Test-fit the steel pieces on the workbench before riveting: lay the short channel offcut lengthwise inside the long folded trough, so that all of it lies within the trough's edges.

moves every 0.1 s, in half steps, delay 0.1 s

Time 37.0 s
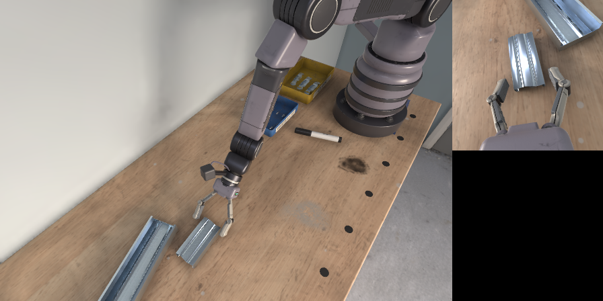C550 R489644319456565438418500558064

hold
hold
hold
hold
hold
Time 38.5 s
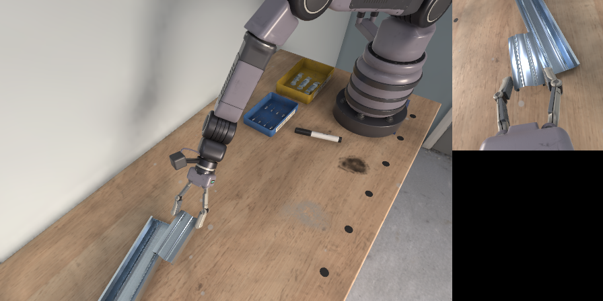C550 R475631317464567435412500548049

R456492495502492499500
R457496497502494499500
R457500497502494499500
R458504494502492499500
R465506496502492499500
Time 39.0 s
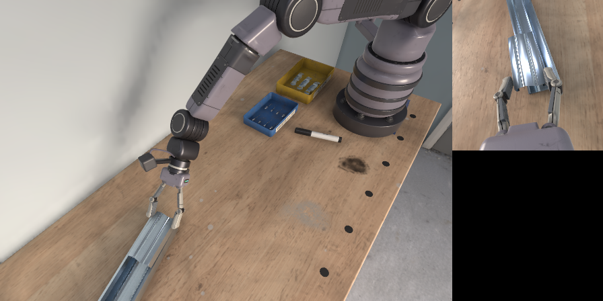C550 R463630316469568434409499541049

R474508498502494499500
R483506499
R492504500
R496502501502500499500
hold
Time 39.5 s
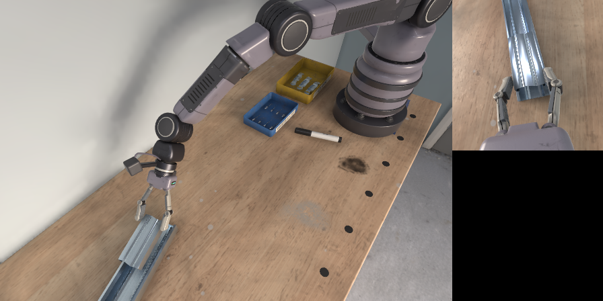C550 R459632316471569434408499539049

hold
R501508497502500499500
R501518497506500498500
R499524498508500498500
R499526498508500498500
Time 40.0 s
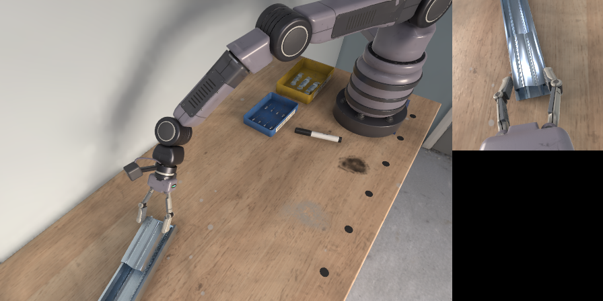C550 R459635315472572437408499539049

R500526500507500496500
R500520500507500496500
R500514500506500498500
R499508498
R499504498
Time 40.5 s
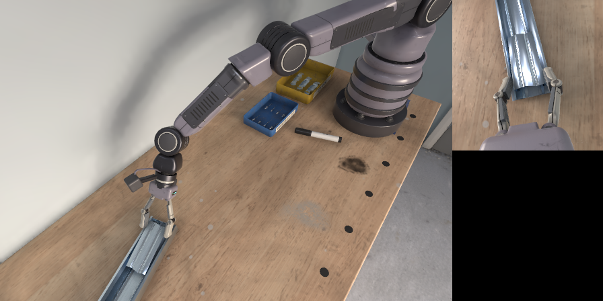C550 R459640315474576440408499539049

R500502500502500499500
hold
hold
R500502500500500500511
hold
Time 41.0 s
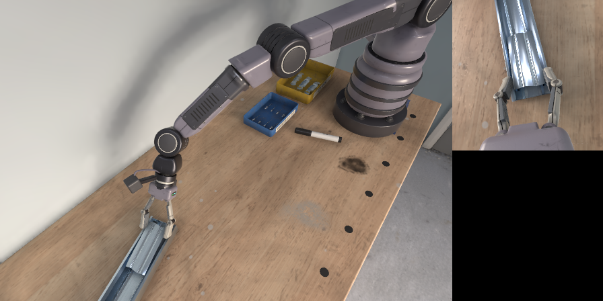C550 R459640315474576441408499538050

hold
hold
R500496500
R502482499
R503462501502500499510
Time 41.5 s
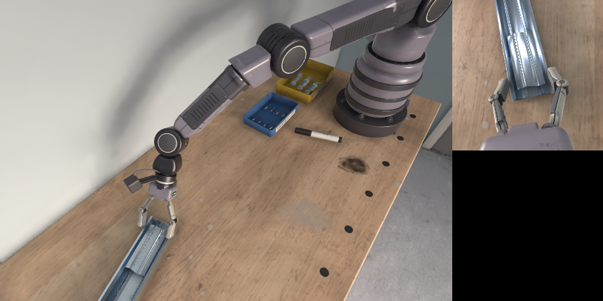C550 R459639315474576441408499539060

R506444505508502500500
R511432507516504499500
R516428510521506500500
R519430513523508499500
R521440514520506498500
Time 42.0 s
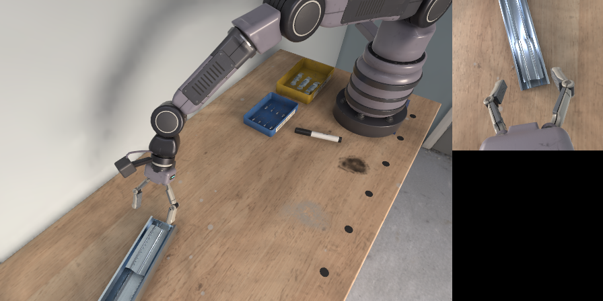C550 R462621317472584454409493542070

R521450514518506498500
R514472510
hold
R500500500
hold
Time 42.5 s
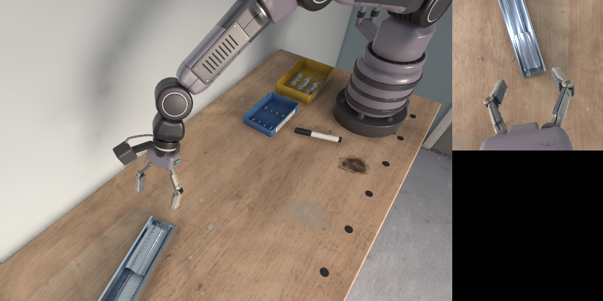C550 R465614319472588462411490544070

hold
hold
hold
hold
hold
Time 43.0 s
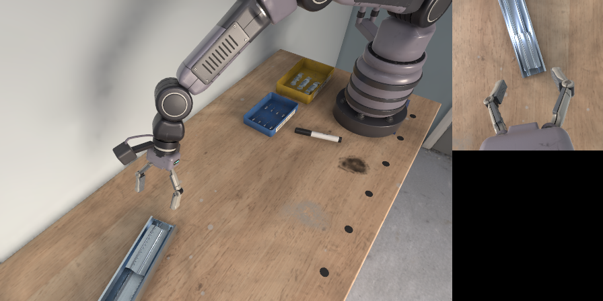C550 R465614319472588462410490544070

hold
hold
hold
hold
hold
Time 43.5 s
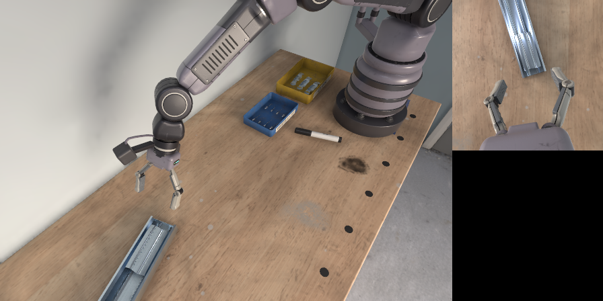C550 R465614319472588462410490544070

done
